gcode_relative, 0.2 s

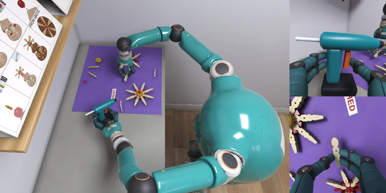R 590 -293 48, 1 -1 -100, 99 -14 1, 9, tips 0 -15 146, 12 11 147, -12 11 146. L 630 28 116, 67 -74 -8, -74 -67 -1, 46, tips 0 32 146, 12 -30 147, -12 -31 147. Base. Camera 311 537 1067, 11 -56 -82, -98 -19 -1

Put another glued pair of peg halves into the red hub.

T1 G91 G1 X-14.7 Y-37.4 Z8.1 A0.0 B-0.1 C-17.9 S0.0
T2 G91 G1 X0.0 Y0.0 Z0.0 A0.0 B0.0 C0.0 S30.5
